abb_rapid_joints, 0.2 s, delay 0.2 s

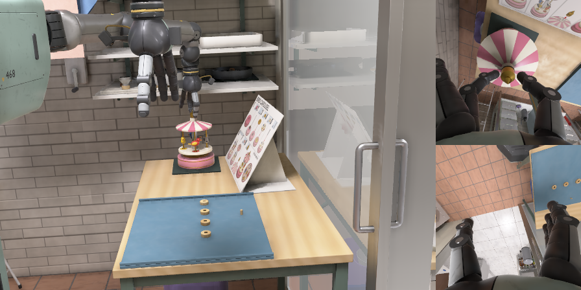R joints 138 30 -120 112 -72 37 77, 474 -152 442, 0 0 -100, 0 100 0, 126, tips 0 -75 145, 23 74 147, 0 74 147, -23 74 147. L joints 96 73 -115 32 -81 17 166, 370 790 224, 0 -1 -100, 44 -90 0, 31, tips 0 25 144, 23 -102 130, 0 -24 147, -23 -102 129. Torso joints 871. Base. Camera 703 -994 591, -13 95 -27, 99 12 -4
T_ROB_R: MoveAbsJ [138.4,30.1,-119.8,112.3,-71.9,36.6,77.1], vmax, fine, tool0;
T_ROB_R: g_MoveTo 126.1;
T_ROB_R: Set_thumb [0.0,-75.3,145.1];
T_ROB_R: Set_index [23.0,73.7,146.7];
T_ROB_R: Set_middle [0.0,73.7,146.7];
T_ROB_R: Set_ring [-23.0,73.7,146.7];
T_ROB_L: MoveAbsJ [96.1,73.4,-114.7,32.3,-81.2,17.0,165.8], vmax, fine, tool0;
T_ROB_L: g_MoveTo 31.0;
T_ROB_L: Set_thumb [0.0,24.8,144.4];
T_ROB_L: Set_index [23.0,-102.1,129.5];
T_ROB_L: Set_middle [0.0,-23.8,146.9];
T_ROB_L: Set_ring [-23.0,-102.4,129.4];
Set_torso [870.6];
Set_base [0.0,0.0,0.0];

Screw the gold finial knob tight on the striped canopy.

T_ROB_R: MoveAbsJ [138.5,30.1,-119.8,112.2,-72.0,36.7,77.0], vmax, fine, tool0;
T_ROB_R: Set_index [23.0,73.6,146.8];
T_ROB_R: Set_middle [0.0,73.6,146.8];
T_ROB_R: Set_ring [-23.0,73.6,146.8];
T_ROB_L: MoveAbsJ [98.2,73.8,-118.1,33.8,-80.2,18.5,135.3], vmax, fine, tool0;
T_ROB_L: g_MoveTo 8.2;
T_ROB_L: Set_thumb [0.0,16.8,144.1];
T_ROB_L: Set_index [23.0,-102.3,129.3];
T_ROB_L: Set_middle [0.0,-12.6,145.0];
T_ROB_L: Set_ring [-23.0,-102.4,129.5];
Set_base [-0.1,0.1,0.0];
